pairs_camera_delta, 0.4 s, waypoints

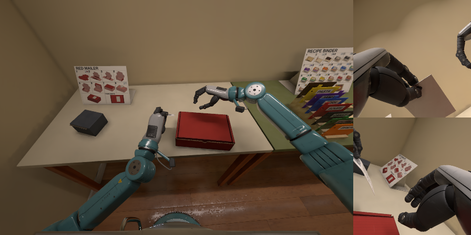R 104 -63 579, -57 51 65, -66 -75 1, 22, tips 15 28 124, 21 65 125, 4 65 125. L -47 -8 506, 21 -36 91, -3 93 37, 0, tips 14 -43 123, 21 -51 125, 1 -52 124. Base. Head 0 48. Camera 566, 0 -67 -74

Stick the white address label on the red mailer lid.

R: position x=+0 y=+0 z=+0 rotation rx=+0.0 ry=-0.1 rz=+0.0 grip=+1 thumb thumb_x=+0 thumb_y=+0 thumb_z=+0 index index_x=+0 index_y=+0 index_z=+0 middle middle_x=+0 middle_y=+0 middle_z=+0 | L: position x=+69 y=-6 z=+13 rotation rx=+4.0 ry=-1.2 rz=-2.3 grip=+1 thumb thumb_x=+3 thumb_y=-31 thumb_z=-18 index index_x=-2 index_y=+27 index_z=-16 middle middle_x=+4 middle_y=+13 middle_z=-8 | base forward=+0 left=-1 turn_left=+0.0 | head pan=-0.1 tilt=+0.1
